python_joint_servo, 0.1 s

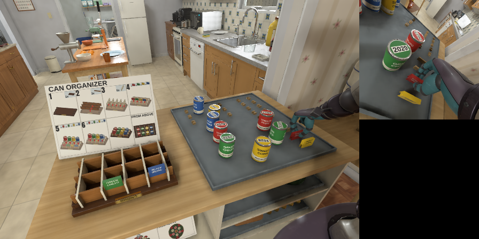R joints 39 25 -5 117 72 28 -106, 440 -236 44, 0 0 -100, 100 0 0, 13, tips 15 32 124, 23 60 126, 6 61 125, -10 40 66, -21 39 59. Torso joints 673. Base. Camera 32 382 528, 79 -22 -57, -30 -95 -5
arm.servo_j([0.679, 0.435, -0.092, 2.036, 1.261, 0.488, -1.850])
arm.gripper.move(0.013)
arm.move_thumb(0.015, 0.032, 0.124)
arm.move_index(0.023, 0.060, 0.126)
arm.move_middle(0.006, 0.061, 0.125)
arm.move_ring(-0.010, 0.040, 0.066)
arm.move_little(-0.021, 0.039, 0.059)
torso.move(0.673)
base.move(0.000, 0.000, 0.000)

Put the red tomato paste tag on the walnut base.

arm.servo_j([0.679, 0.435, -0.092, 2.036, 1.260, 0.488, -1.849])
arm.gripper.move(0.005)
arm.move_thumb(0.015, 0.036, 0.124)
arm.move_index(0.023, 0.054, 0.126)
arm.move_middle(0.006, 0.056, 0.125)
